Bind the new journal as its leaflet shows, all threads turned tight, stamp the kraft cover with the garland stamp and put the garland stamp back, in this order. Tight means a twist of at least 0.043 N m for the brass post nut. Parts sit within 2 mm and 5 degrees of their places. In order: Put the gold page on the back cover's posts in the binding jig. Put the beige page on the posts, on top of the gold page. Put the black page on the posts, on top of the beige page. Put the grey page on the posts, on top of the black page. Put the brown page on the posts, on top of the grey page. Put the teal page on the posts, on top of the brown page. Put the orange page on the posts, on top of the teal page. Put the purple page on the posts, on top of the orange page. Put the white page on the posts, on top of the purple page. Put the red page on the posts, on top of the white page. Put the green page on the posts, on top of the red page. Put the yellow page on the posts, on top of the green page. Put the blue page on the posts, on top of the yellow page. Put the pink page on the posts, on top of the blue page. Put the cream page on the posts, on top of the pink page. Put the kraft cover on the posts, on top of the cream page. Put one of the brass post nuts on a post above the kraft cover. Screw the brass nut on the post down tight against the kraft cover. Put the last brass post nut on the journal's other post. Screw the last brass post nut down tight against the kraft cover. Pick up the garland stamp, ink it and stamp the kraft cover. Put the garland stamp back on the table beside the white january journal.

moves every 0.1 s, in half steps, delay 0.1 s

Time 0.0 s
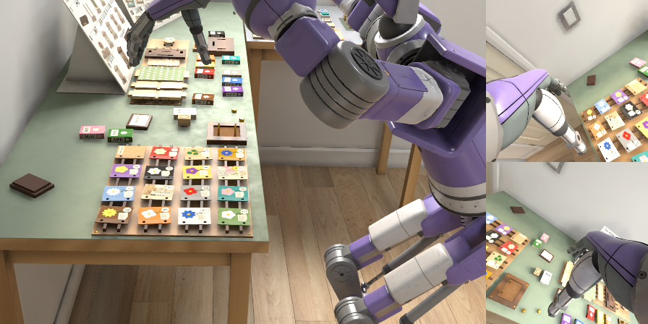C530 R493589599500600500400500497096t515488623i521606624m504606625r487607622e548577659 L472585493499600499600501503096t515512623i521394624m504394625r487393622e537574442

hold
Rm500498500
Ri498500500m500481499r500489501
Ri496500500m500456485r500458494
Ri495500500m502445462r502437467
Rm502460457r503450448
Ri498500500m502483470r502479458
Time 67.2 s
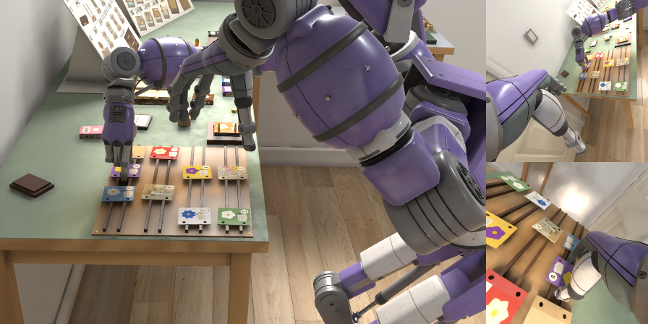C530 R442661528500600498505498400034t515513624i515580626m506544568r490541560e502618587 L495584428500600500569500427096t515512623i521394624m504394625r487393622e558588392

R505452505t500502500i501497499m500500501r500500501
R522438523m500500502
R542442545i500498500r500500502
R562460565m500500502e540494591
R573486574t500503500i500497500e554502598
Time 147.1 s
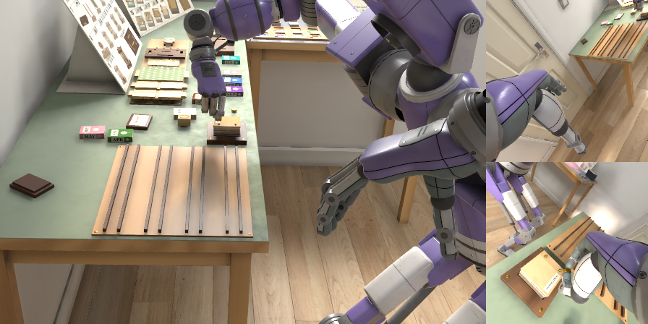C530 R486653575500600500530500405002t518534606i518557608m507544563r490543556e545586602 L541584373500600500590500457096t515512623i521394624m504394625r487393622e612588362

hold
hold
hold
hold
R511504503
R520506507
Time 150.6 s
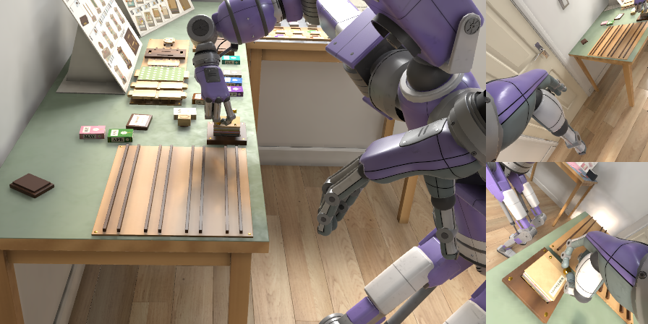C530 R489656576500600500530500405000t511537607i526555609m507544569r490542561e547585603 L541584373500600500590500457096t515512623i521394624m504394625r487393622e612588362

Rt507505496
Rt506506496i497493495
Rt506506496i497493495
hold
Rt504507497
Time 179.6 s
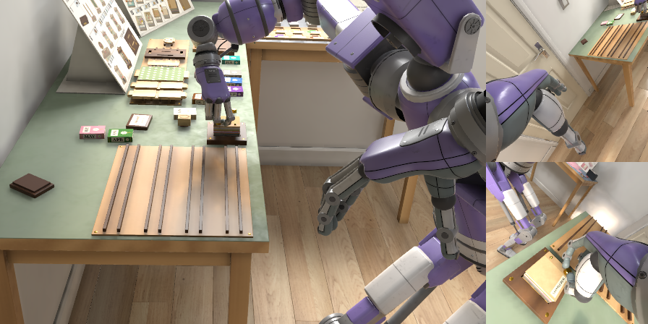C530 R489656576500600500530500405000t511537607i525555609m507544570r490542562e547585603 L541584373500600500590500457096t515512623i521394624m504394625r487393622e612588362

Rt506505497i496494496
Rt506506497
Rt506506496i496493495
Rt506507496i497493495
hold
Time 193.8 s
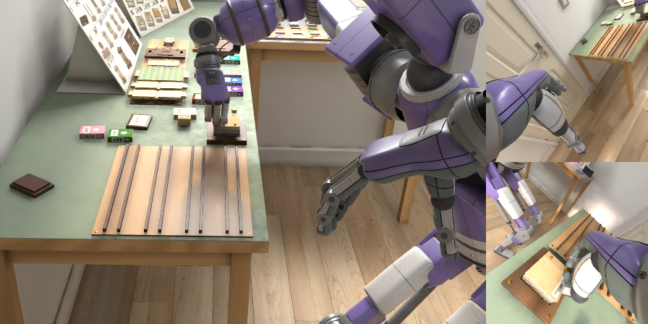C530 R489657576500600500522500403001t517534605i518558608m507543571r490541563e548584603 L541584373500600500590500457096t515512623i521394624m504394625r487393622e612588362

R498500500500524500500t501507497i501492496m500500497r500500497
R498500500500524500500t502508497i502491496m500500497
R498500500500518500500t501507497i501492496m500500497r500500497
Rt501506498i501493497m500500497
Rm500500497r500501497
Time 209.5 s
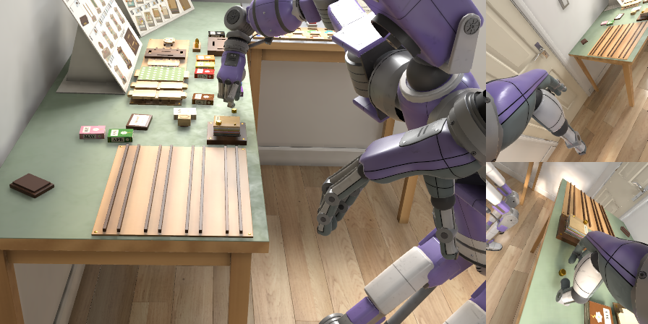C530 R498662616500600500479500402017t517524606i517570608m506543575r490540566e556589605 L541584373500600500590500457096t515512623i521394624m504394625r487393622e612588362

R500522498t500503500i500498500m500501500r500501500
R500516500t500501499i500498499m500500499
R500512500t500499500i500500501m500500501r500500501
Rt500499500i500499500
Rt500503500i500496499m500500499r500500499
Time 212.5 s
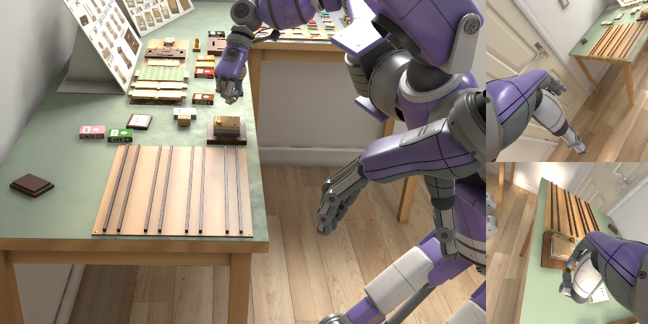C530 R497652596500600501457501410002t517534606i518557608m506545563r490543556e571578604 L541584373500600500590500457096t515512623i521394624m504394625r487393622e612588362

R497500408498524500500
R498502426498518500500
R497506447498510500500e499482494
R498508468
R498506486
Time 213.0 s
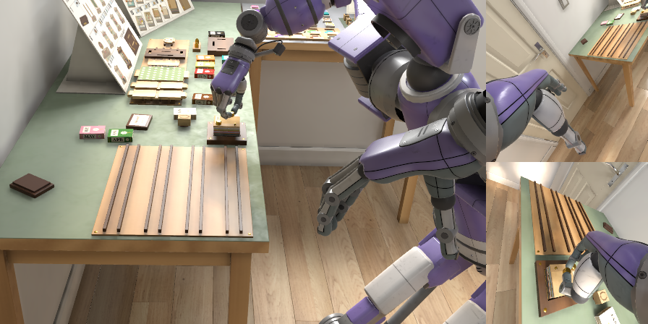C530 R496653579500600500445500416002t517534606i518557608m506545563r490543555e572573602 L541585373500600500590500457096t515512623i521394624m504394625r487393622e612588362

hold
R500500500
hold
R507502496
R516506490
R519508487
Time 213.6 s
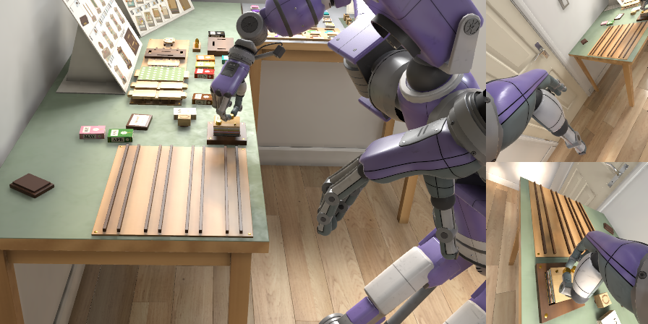C530 R497654578500600500445500416002t517534606i518557608m506545563r490543555e573573602 L541584373500600500590500457096t515512623i521394624m504394625r487393622e612588362

R511506493
R503506497
R500506500
R500506500
R500506502
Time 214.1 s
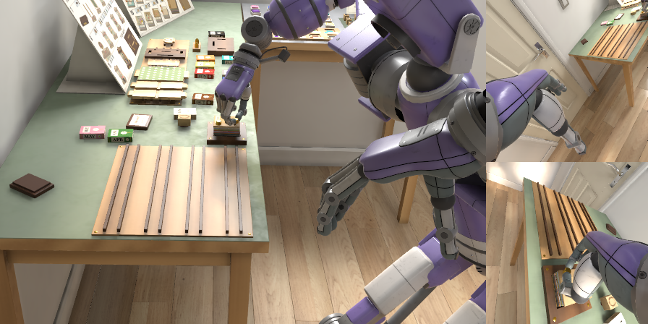C530 R499655576500600500445500416002t517534606i518557608m506545563r490543555e574573602 L541584373500600500590500457096t515512623i521394624m504394625r487393622e612588362

hold
hold
R500500500
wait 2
R500500502
R503500503
hold
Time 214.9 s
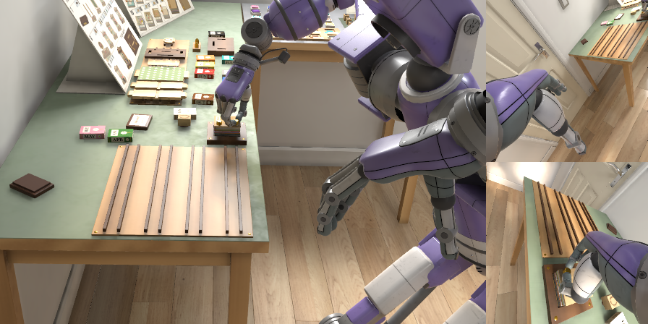C530 R499656577500600500445500416002t517534606i518557608m506545563r490543555e574573602 L541584373500600500590500457096t515512623i521394624m504394625r487393622e612588362

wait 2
Rt501504498i501498498m500500501r500500501
Rt500498500i500504500m500500502r500499502
Rt499498500i501504500m500500503r500499503
Rt496498500i504502500m500500503
Rt492500500i507499500r500500502
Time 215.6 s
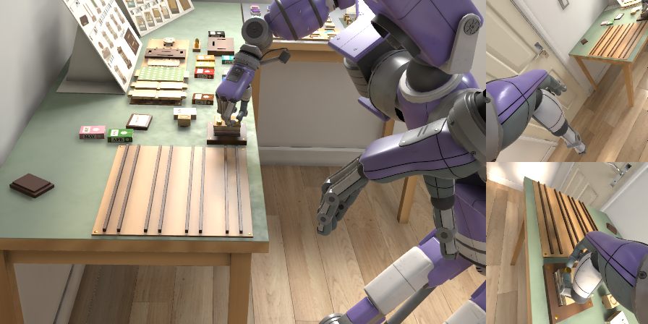C530 R500656577500600500445500416005t517532606i519561608m506544565r490542558e574573602 L541584373500600500590500457096t515512623i521394624m504394625r487393622e612588362

Rt491502500i508497500m500500502
Ri505496500r500500501
Rt499505499i501495499m500500502r500500501
Rt504508499i496492498
Rt506509498i495491497r500500501
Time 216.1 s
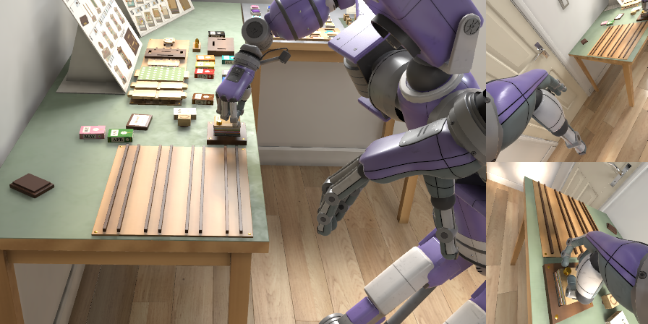C530 R500656577500600500445500416000t508536606i527556608m506544568r490542560e574573602 L541584373500600500590500457096t515512623i521394624m504394625r487393622e612588362

Rt506505498i496493497
Rt506505498
Rt507505497i496494496
Rm500500501r500499501
Rt507506497i495494496
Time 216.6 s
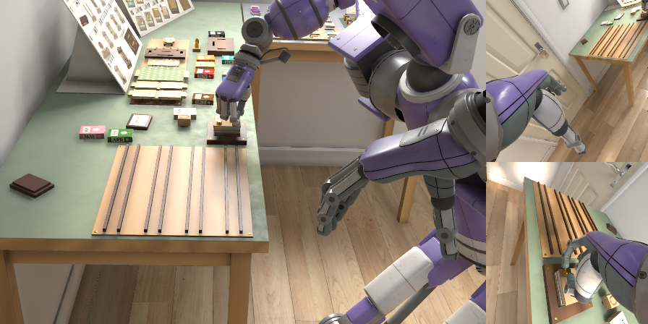C530 R500656577500600500445500416000t511536607i525555609m506544569r490542561e574573602 L541584373500600500590500457096t515512623i521394624m504394625r487393622e612588362

Rt507506496
Ri496493495
Rt505507496
Ri500492496
Rt500499500i500500499
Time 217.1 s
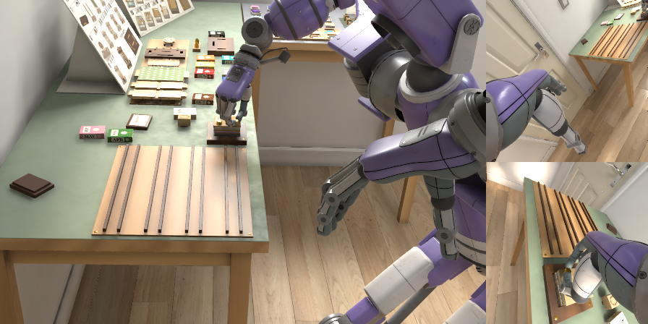C530 R499656577500600500445500416002t518534606i518558609m506544570r490541561e574573602 L541584373500600500590500457096t515512623i521394624m504394625r487393622e612588362

Rt501498500i500503499
Rt500497500i500504499
Rt497498500i502502500
Rt493500500i506500500
Rt490502500i509497500
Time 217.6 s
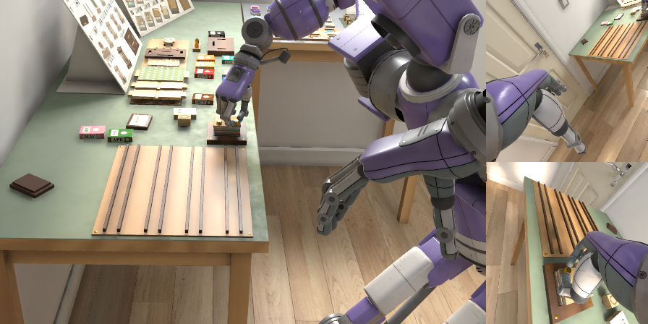C530 R500656577500600500445500416006t517531606i519561609m506544570r490541561e574573602 L541584373500600500590500457096t515512623i521394624m504394625r487393622e612588362

Rt491502500i508496500
Rt496504499i503495499
Rt502506499i498493498
Rt506509498i495491497
Rt507506499i495493497
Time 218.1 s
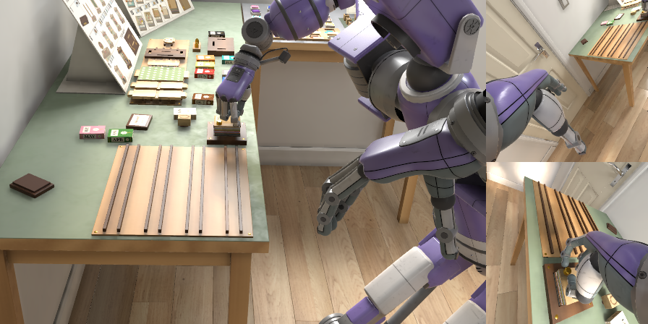C530 R500656577500600500445500416000t509537606i527554608m506544570r490541561e574573602 L541584373500600500590500457096t515512623i521394624m504394625r487393622e612588362

hold
hold
Rt506506497i496494496
hold
Rt506506496
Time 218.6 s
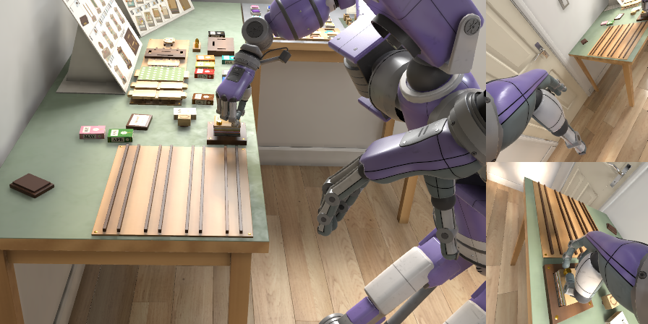C530 R500656577500600500445500416000t512536607i523556609m506544570r490541561e574573602 L541584373500600500590500457096t515512623i521394624m504394625r487393622e612588362

Rt506507496i497493496
hold
Rt505507496
Rt501499500i499499499
Rt500498499i499502499
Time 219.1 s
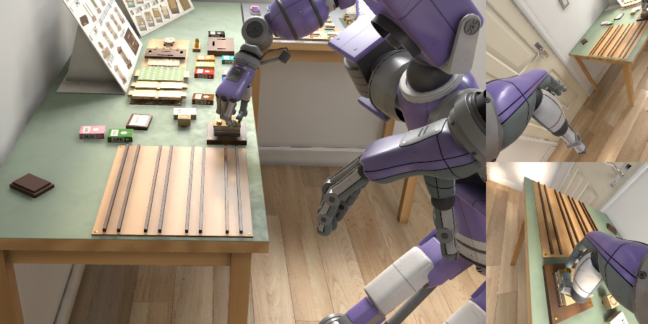C530 R500656577500600500445500416001t518535607i518558609m506544570r490541561e574573602 L541584373500600500590500457096t515512623i521394624m504394625r487393622e612588362

Rt500497499i499504499
Rt499498499i501503499
Rt495499500i505501500
Rt491501501i508498500
Rt490502501i509496500
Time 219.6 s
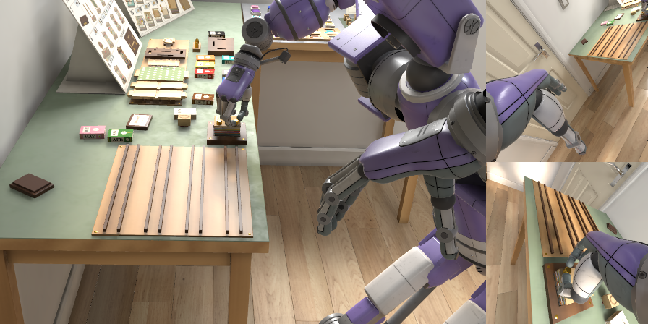C530 R500656577500600500445500416006t515532606i521561608m506544570r490541561e574573602 L541584373500600500590500457096t515512623i521394624m504394625r487393622e612588362

Rt494503500i505495499
Rt500505499i500494499
Rt504508498i495492497
Rt506509498i495491497
Rt506505499i496494498
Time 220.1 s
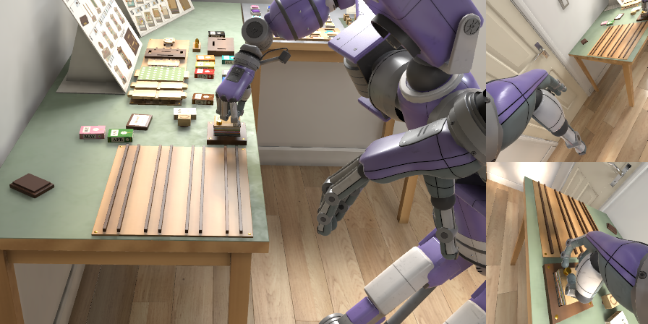C530 R500656577500600500445500416000t509537606i526555608m506544570r490541561e574573602 L541584373500600500590500457096t515512623i521394624m504394625r487393622e612588362

Rt506505498i496494497
Rt506505497
Rt506506497i496494496
Rt506506496
Rt506506496i496493495
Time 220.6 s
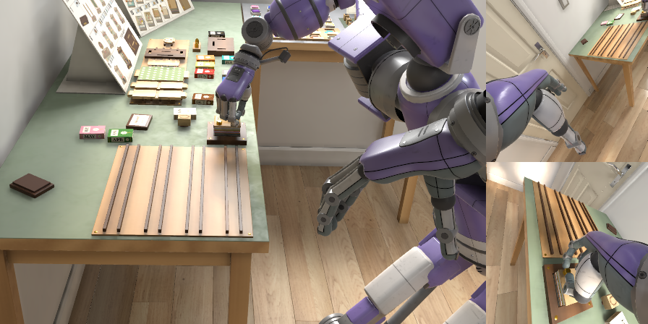C530 R500656577500600500445500416000t513535607i523556609m506544570r490541561e574573602 L541584373500600500590500457096t515512623i521394624m504394625r487393622e612588362

Rt506507496i497493495
hold
Rt504508497i501492496
Rt501499500i500501499
Rt501498499i500504499
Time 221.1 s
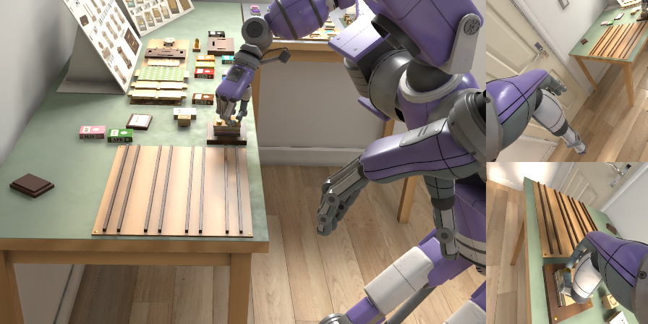C530 R499656577500600500445500416002t518534607i518558609m506544570r490541561e574573602 L541584373500600500590500457096t515512623i521394624m504394625r487393622e612588362

Rt500497499
Rt497498500i503502500
Rt492500501i507499500
Rt490502501i509497500
Rt492503500i507495500
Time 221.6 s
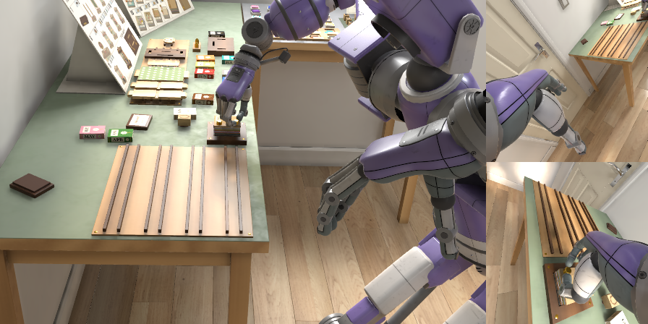C530 R500656577500600500445500416005t513532607i523561608m506544570r490541561e574573602 L541584373500600500590500457096t515512623i521394624m504394625r487393622e612588362

Rt497504499i502495499
Rt503507499i497492498
Rt506509498i494491497
Rt506506498
Rt506505498
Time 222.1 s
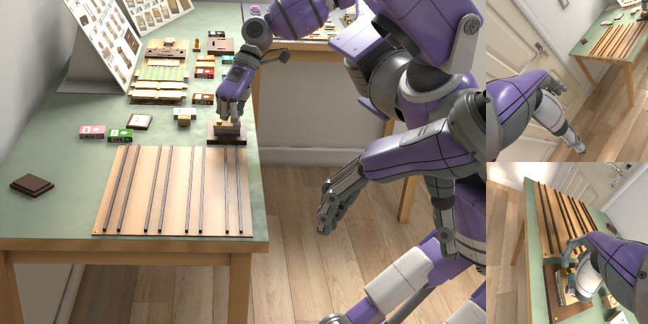C530 R500656577500600500445500416000t509537607i526555609m506544570r490541561e574573602 L541584373500600500590500457096t515512623i521394624m504394625r487393622e612588362

Rt506505497i496494496
Rt506505497
Rt507506496
Ri497493495
Rt506507496
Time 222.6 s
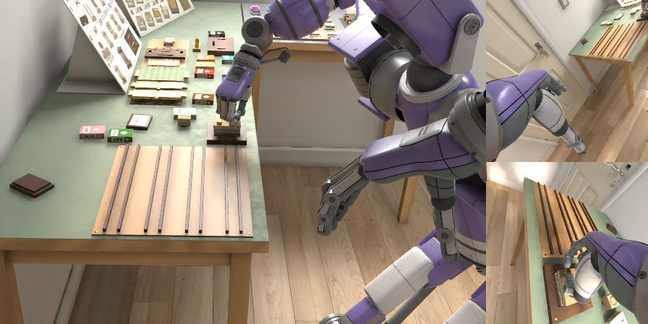C530 R500656577500600500445500416001t514535607i522557610m506544570r490541561e574573602 L541584373500600500590500457096t515512623i521394624m504394625r487393622e612588362

Rt505507496
hold
Rt501499500i499499499
Rt500498500i499503499
Rt500497500i499504499
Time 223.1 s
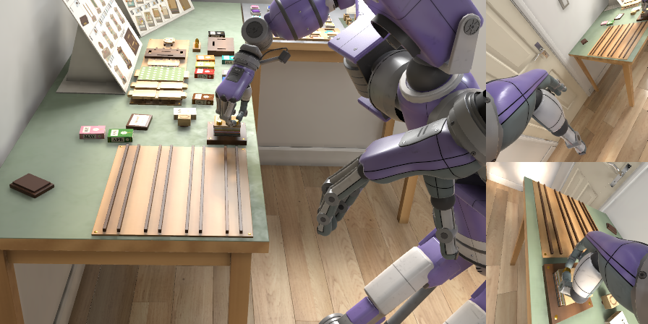C530 R499656577500600500445500416002t518534606i518558609m506544570r490541561e574573602 L541584373500600500590500457096t515512623i521394624m504394625r487393622e612588362

Rt498498500i501503499
Rt494499500i505500500
Rt491501500i509497500
Rt490502500i508496500
Rt495503500i504495500
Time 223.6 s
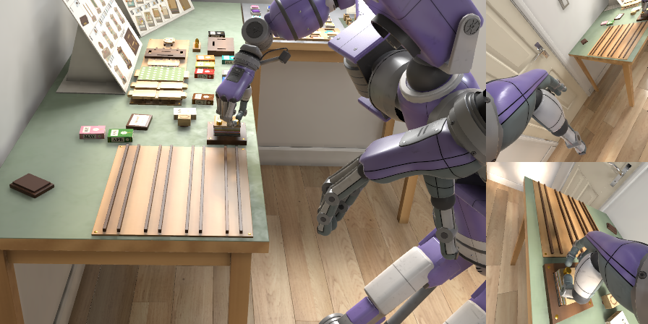C530 R500656577500600500445500416005t511532606i525560608m506544570r490541561e574573602 L541584373500600500590500457096t515512623i521394624m504394625r487393622e612588362

Rt501506499i499494498
Rt505509498i495491497
Rt506509498i495492497
Rt506505498
Ri497494496
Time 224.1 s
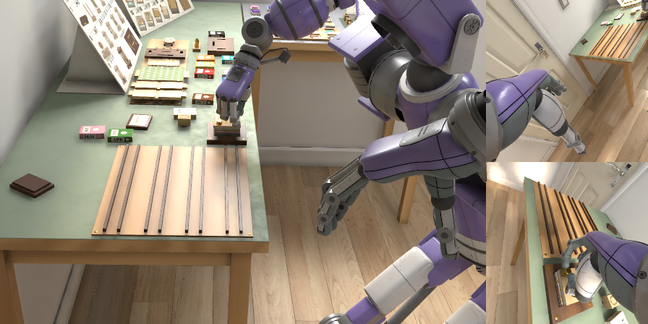C530 R500656577500600500445500416000t509537607i525555609m506544570r490541561e574573602 L541584373500600500590500457096t515512623i521394624m504394625r487393622e612588362

Rt507505497i497494496
Rt507506497i496494496
hold
Rt506506496i496493495
Rt505507496
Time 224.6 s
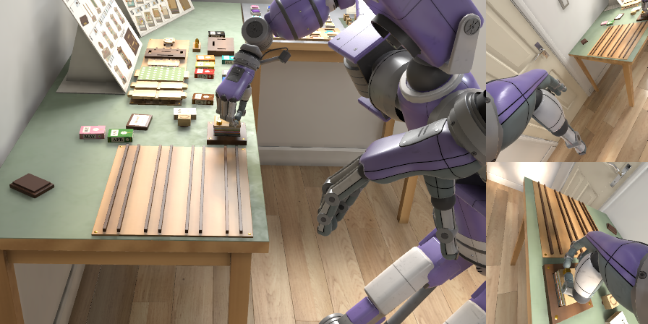C530 R500656577500600500445500416001t515535607i522557609m506544570r490541561e574573602 L541584373500600500590500457096t515512623i521394624m504394625r487393622e612588362

Rt505507496i499492495
Ri501492496
Rt501499500i500501500
Rt500497499i499504499
Rt499497500i500504499
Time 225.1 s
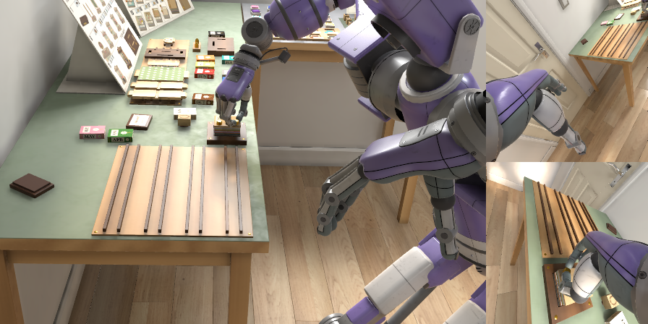C530 R499656577500600500445500416003t518534606i519559609m506544570r490541561e574573602 L541584373500600500590500457096t515512623i521394624m504394625r487393622e612588362

Rt496498500i504502500
Rt492500500i508499500
Rt490502500i509496500
Rt492503500i505495499
Rt498505500i500494499
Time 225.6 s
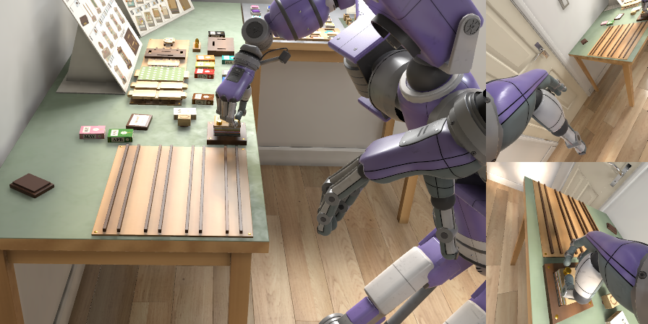C530 R500656577500600500445500416004t509533606i527559608m506544570r490541561e574573602 L541584373500600500590500457096t515512623i521394624m504394625r487393622e612588362

Rt504508499i496492498
Rt507509498i495491497
Rt506506498i496493497
Rt506505498
Rt507505497i496494496
